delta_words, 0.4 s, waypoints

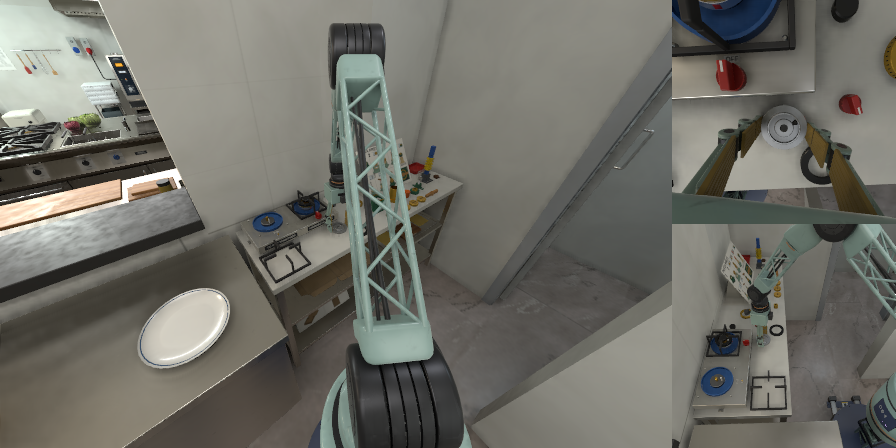R 14 733 917, 0 100 0, 89 0 45, 86. Base. Camera 758, 0 62 78, 100 0 0

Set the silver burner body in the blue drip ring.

R up 6 tipaway 0 close 8 B500500500
